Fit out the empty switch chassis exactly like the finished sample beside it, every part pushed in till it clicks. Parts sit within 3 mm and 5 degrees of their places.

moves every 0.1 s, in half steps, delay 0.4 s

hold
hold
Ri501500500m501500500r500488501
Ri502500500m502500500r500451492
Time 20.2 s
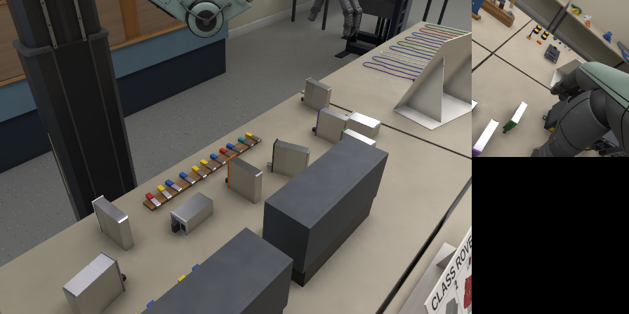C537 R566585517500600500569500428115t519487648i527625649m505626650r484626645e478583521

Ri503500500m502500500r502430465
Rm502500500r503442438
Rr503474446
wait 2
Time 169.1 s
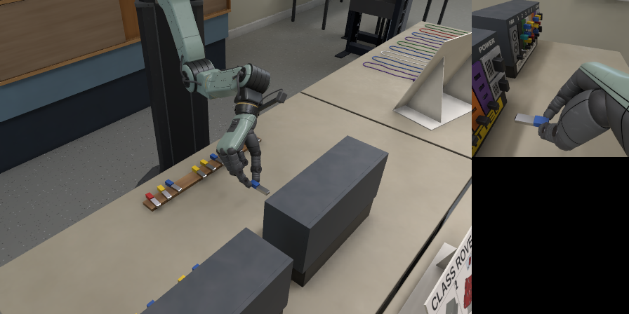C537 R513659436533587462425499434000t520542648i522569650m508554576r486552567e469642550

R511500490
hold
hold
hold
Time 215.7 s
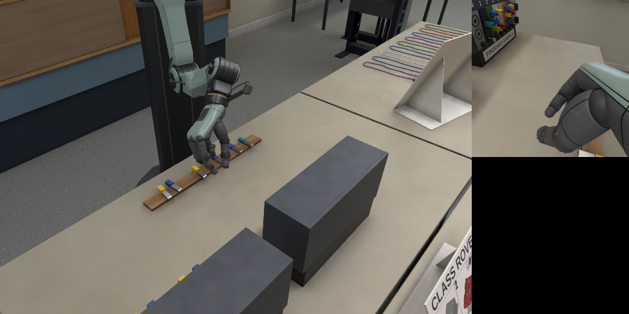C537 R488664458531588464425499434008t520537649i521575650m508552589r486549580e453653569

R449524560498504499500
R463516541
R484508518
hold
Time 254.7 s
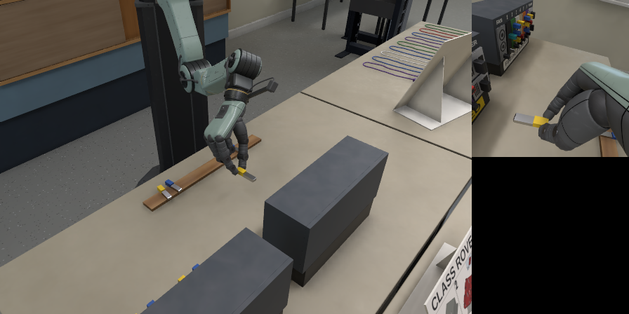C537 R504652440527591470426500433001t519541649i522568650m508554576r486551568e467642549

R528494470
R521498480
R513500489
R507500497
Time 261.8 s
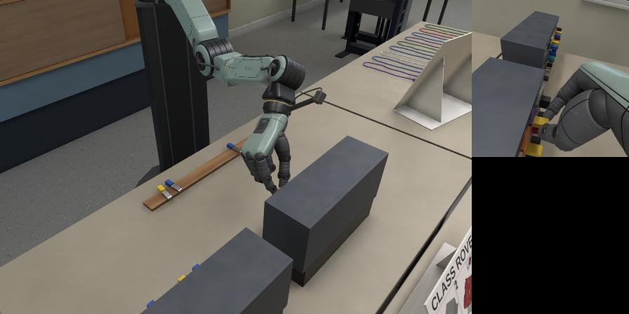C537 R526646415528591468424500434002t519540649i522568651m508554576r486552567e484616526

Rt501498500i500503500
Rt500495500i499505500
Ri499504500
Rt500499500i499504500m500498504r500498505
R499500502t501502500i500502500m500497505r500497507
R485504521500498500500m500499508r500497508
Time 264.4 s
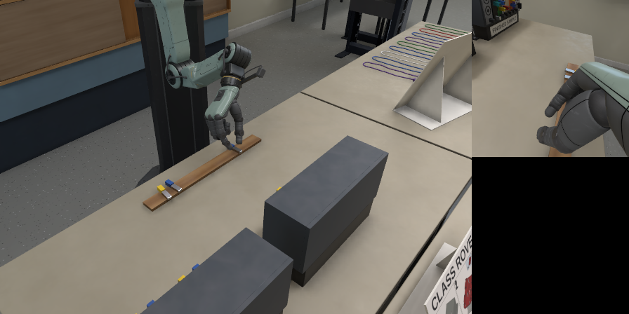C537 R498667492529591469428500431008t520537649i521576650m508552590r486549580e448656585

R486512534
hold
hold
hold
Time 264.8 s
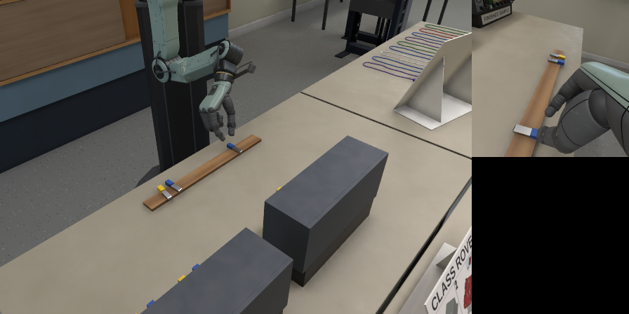C537 R492673510529591470429499430008t520537649i521576650m508552590r486549580e434657599

hold
hold
R502500501
hold
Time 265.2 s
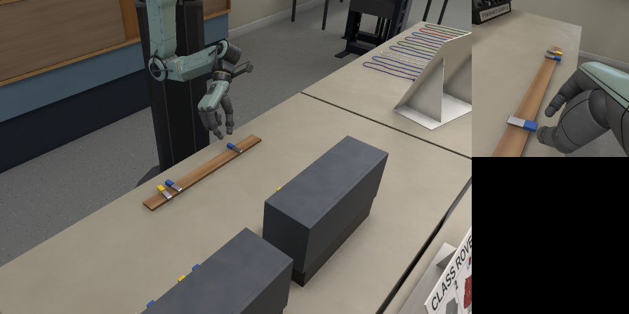C537 R491674513529591470429500429008t520537649i521576650m508552590r486549580e430656602

hold
R507508492
R514518485502500501500
R513526482
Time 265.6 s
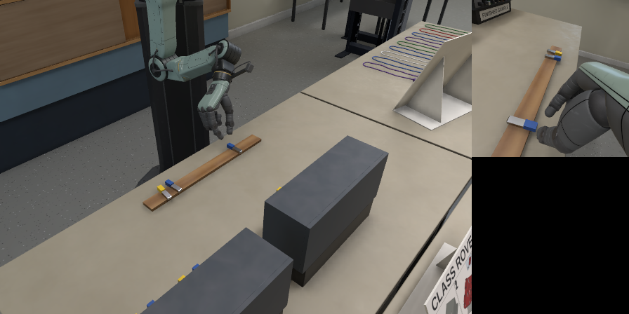C537 R491674513529591471429500429008t520537649i521576650m508552590r486549580e430656602

R510528487
R506524494
R503520499
R500512500
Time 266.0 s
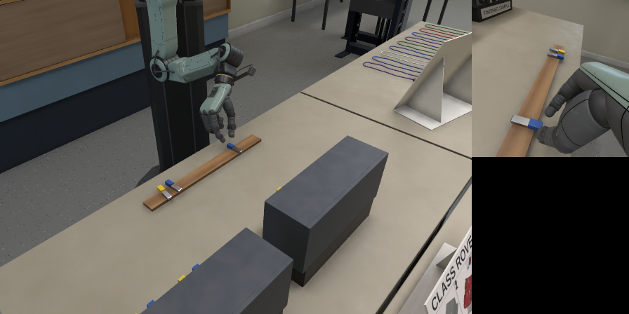C537 R493676511528591471429500429008t520537649i521576650m508552590r486549580e431657601

hold
hold
hold
Rt500502500i500497500
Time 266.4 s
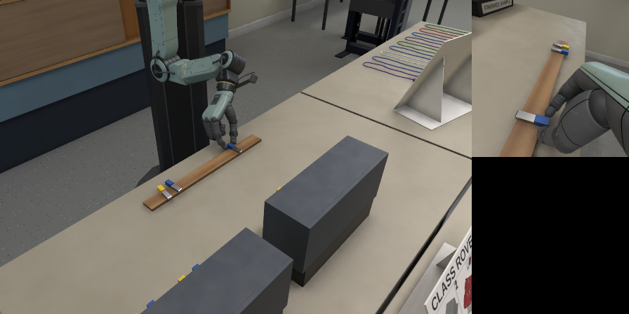C537 R494681510528591471429500430008t520537649i521576650m508552590r486549580e432657600

Rt499505500i500494500
Ri500494500
Rt500505500i501493500
Rt500505500i500497500
Rt500507498i501493498m500500499r500500499
Rt501513496i502487495m500500496r500500496
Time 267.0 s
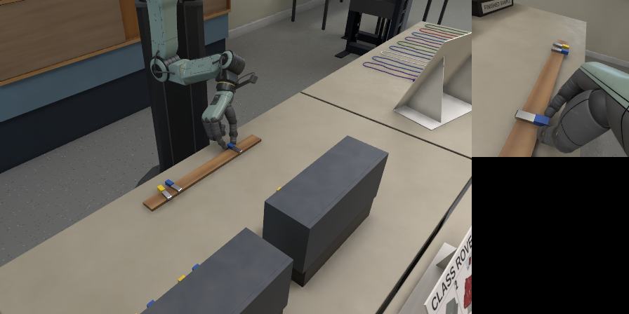C537 R494681510529591471429500429006t520538649i521573651m508552590r486549580e432657601

Rt502518493i504481492
R501500498i503482493m500500496r500500496
R501490498t502520493i503482493m500500496r500500497
R501478498t502519494m500500496r500500497
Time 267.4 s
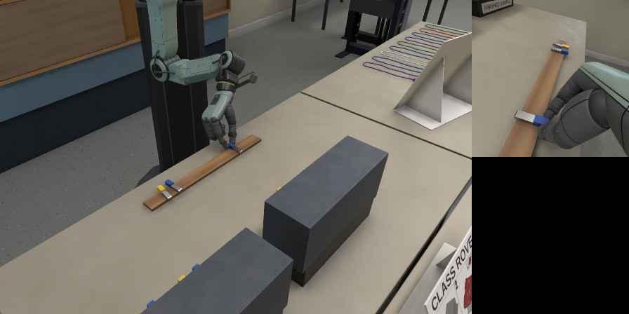C537 R494681510529591471429500429001t519541649i521570651m508552589r486549579e432657601

R501462494m500500496r500501497
R506450483
R516452451t503519494m500500496r500501497
R524460421500502500500
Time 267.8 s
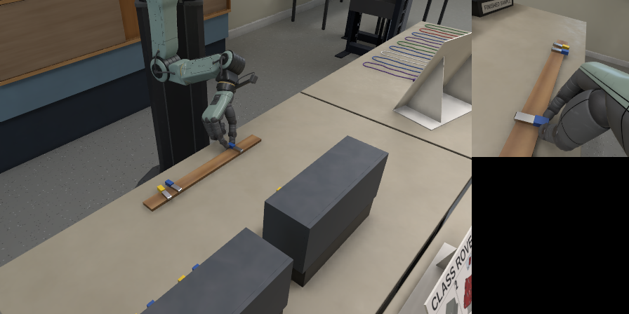C537 R494681509528591471429500429000t519541648i522568650m508553584r487549574e432657600

R529464405m500501497r500501497
R530464404500502500500
R530464404498502499500
R530464404498502499500
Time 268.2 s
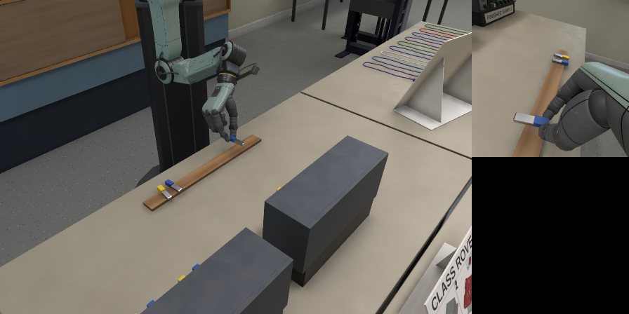C537 R496671504529591471429500429000t519541648i522568650m508553580r486550571e439657595

R530466404498504499500
R530466404
R532464405497502501500
R529464405t504519494m500500499r500501499
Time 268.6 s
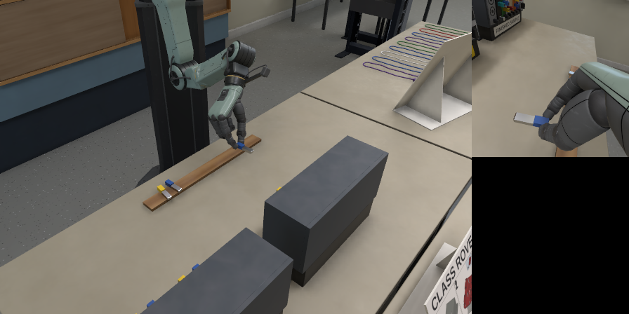C537 R502664483528592471428501430000t519541648i522568650m508554577r486551568e454655579

R529466405498502499500
R530466404
R530466408498502499500
R529470417
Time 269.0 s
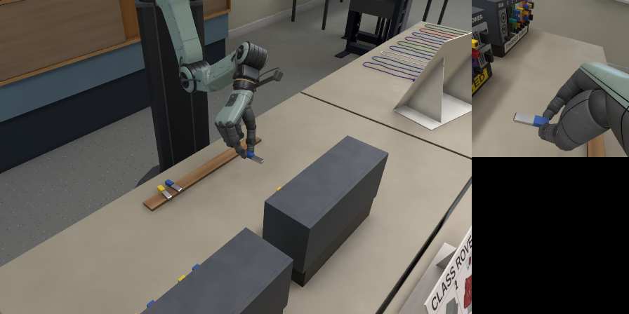C537 R509656462528591471427500432000t519541648i522568650m508554577r486551568e466648561

R531480437498502499500
R530490455
R527496472
R520500482
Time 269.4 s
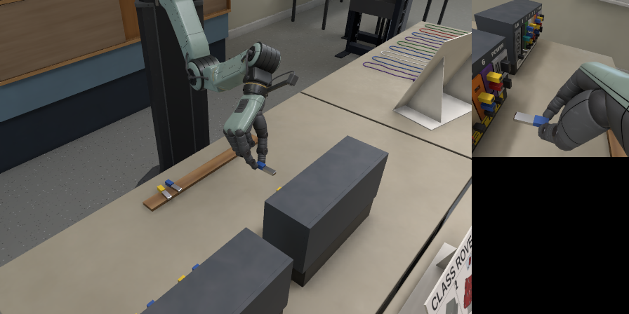C537 R515649441528591470426501433000t519541648i522568650m508554576r486552567e475636545

R512500491
hold
R502500501498500499500t505519494
hold
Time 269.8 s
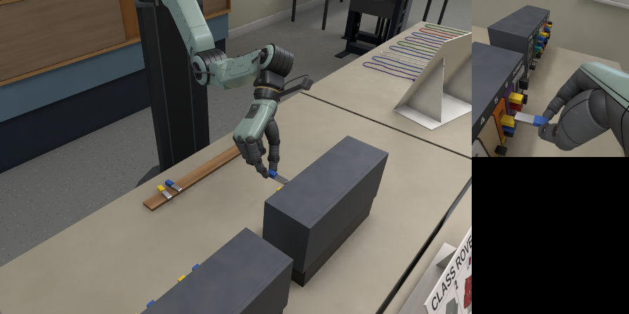C537 R521646430527591470425501434000t519541648i522568650m508554576r486552567e480628536

hold
R504502498501502498500
R509502494502502497500
R509500494
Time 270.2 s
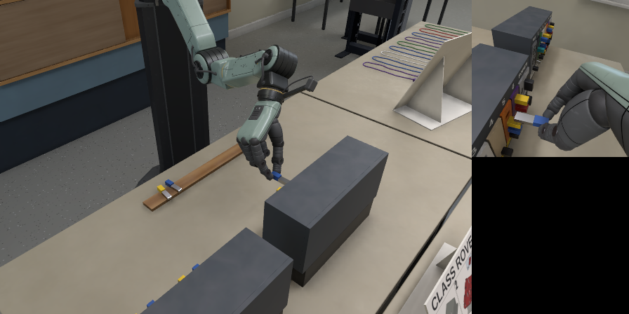C537 R523646429528591469425500434000t520541649i522568650m508554576r486552567e481627535

R506500494501502498500
R506500494
R506500494
R506500494
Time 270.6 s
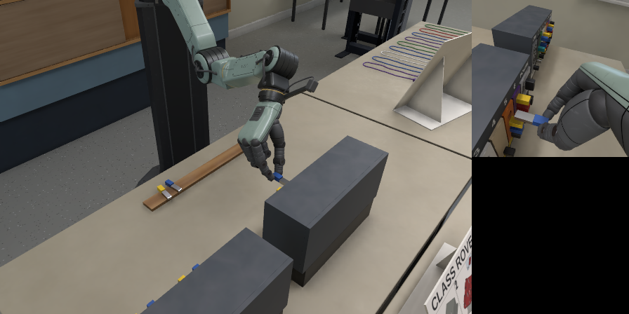C537 R524646428529591470425502434001t521541649i522568650m508554576r486552567e482626535

R509498494
hold
hold
hold
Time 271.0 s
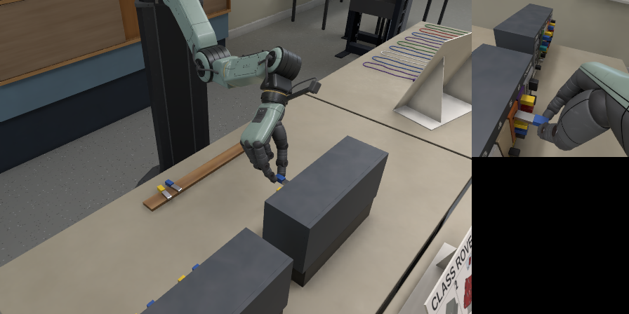C537 R525646427529591470424503435000t520541649i522568650m508554576r486552567e483624533

R500500504
R491500511
R486502512
R486500512
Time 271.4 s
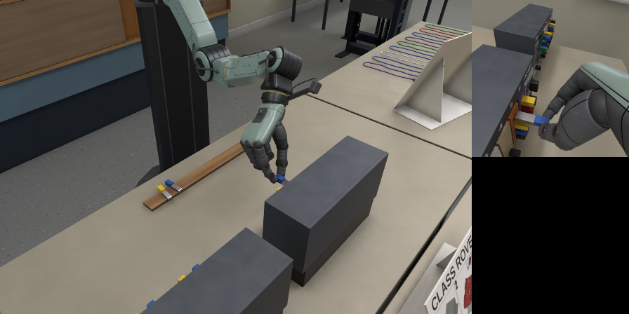C537 R525646427529591470424503435000t519542648i522569650m508554576r486552567e483623533

R490498508
hold
hold
hold
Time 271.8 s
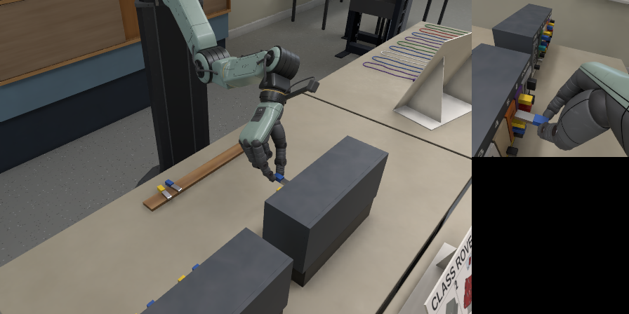C537 R524646428529591470424503435000t521542649i522568650m508554576r486552567e482626535

R503500495499490502500
R507498492499484502500
R508500491499488502500
R508500491
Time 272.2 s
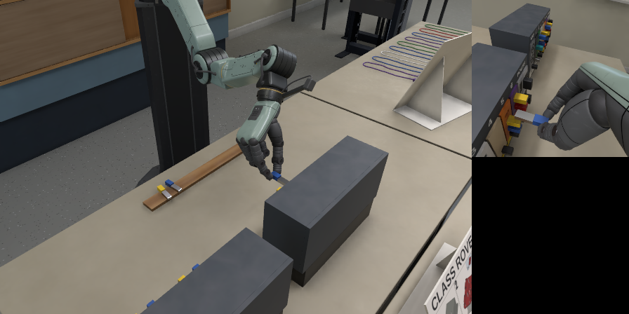C537 R523646429529591470424503435000t521542649i522568650m508554576r486552567e481627535

R509500494
R508498495
R506498494
R506500494
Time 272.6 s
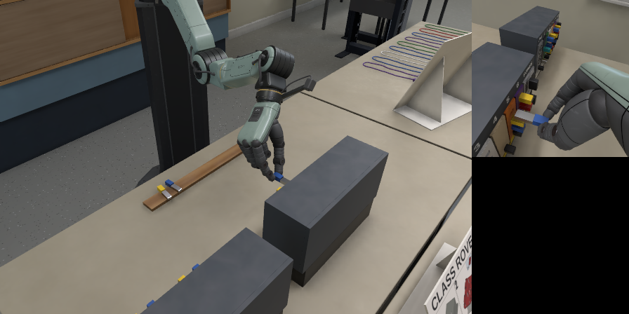C537 R524646428530591472430501429000t521542649i522568650m508554576r486552567e480627535

hold
R507500497
hold
hold
